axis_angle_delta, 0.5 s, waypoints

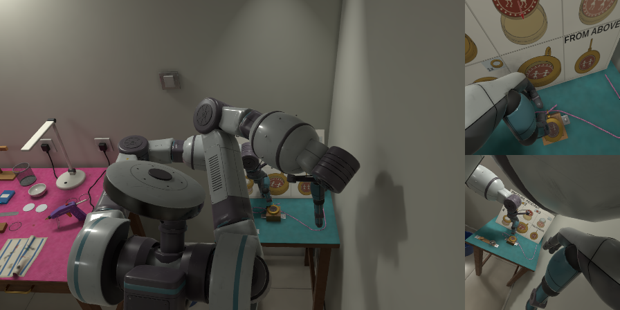R 330 -387 382, 0 0 -100, 100 0 0, 119, tips 21 -14 152, 30 130 154, 6 130 155. L 651 -201 45, -48 -35 -80, -81 -17 56, 3, tips 24 -41 133, 27 -75 135, 9 -54 92. Base. Camera -444 -343 1145, 77 20 -60, 19 -98 -8

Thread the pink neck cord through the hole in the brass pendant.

left position: 0.4 -2.7 -0.3; rotation: 0.83 0.07 0.56 23.4; gripper: 0.3; thumb: 0.0 0.0 -0.1; index: 0.0 0.0 0.0; middle: 0.0 0.0 -0.1
base: 0.0 0.0 0.0
